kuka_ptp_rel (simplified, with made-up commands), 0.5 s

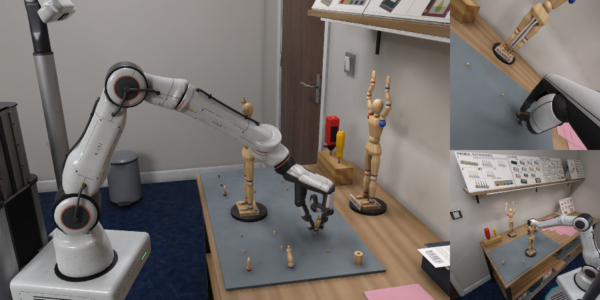R joints -23 21 103 -56 30 42, 697 199 45, 10 -20 -98, 99 16 7, 0, tips 22 53 177, 23 80 178, 9 62 94, -14 58 84, -30 58 76. Torso joints 383. Camera 626 -924 697, -16 92 -35, 99 16 -3

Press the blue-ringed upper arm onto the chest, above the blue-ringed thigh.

PTP_REL {A1 0.01, A2 -1.50, A3 -1.11, A4 3.20, A5 2.11, A6 -4.77}
GRIP(0.1)
SET_thumb({thumb_x -0.7, thumb_y -3.7, thumb_z 1.6})
SET_index({index_x -1.0, index_y 2.9, index_z 1.7})
SET_middle({middle_x 0.2, middle_y 0.7, middle_z 0.0})
SET_ring({ring_x -0.4, ring_y 0.6, ring_z 0.2})
SET_little({little_x -0.9, little_y 1.3, little_z -0.2})
